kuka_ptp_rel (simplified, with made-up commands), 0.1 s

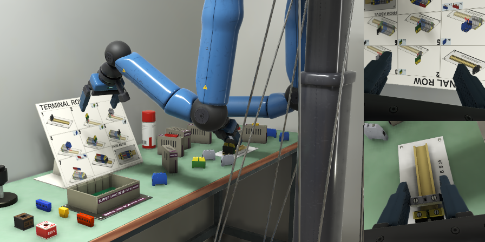R joints -9 -11 97 -45 -93 -81, 357 -328 51, 1 -71 -71, -100 -1 0, 46. L joints 9 -1 125 19 -86 -24, 532 216 248, 63 -23 -74, 34 94 0, 94. Torso joints 677. Base. Camera -564 1248 490, 59 -79 -20, -80 -60 0

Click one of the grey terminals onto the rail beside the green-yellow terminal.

R: PTP_REL {A1 -0.32, A2 0.20, A3 -0.54, A4 0.05, A5 0.02, A6 0.46}
R: GRIP(36.0)
